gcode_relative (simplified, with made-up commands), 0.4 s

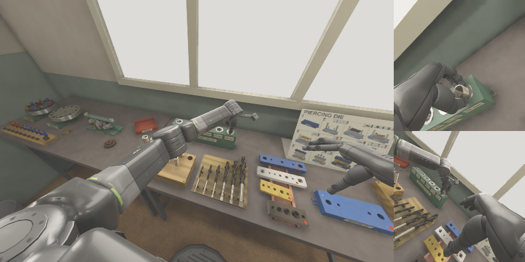R 386 -209 314, 24 29 -93, 81 46 36, 96, tips 15 -12 123, 21 106 124, 4 106 125, -13 107 122, -28 104 102. L 691 57 126, 1 0 -100, -100 -5 -1, 23, tips 15 -26 124, 24 -64 126, 6 -65 125, -10 -43 56, -22 -42 51. Base. Head 21 41. Camera 71 28 626, 70 28 -65, 36 -93 0

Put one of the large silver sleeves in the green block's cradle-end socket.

T1 G91 G1 X0.9 Y0.0 Z-0.3
T2 G91 G1 X-0.3 Y1.2 Z13.4 A0.0 B0.1 C0.5 S31.5
T2 M100 (thumb) 0.4 6.4 0.4
T2 M100 (index) -0.2 -7.3 0.2
T2 M100 (middle) 0.1 -6.4 0.2
T2 M100 (ring) 0.1 0.1 1.5
T2 M100 (little) -0.2 0.5 1.6
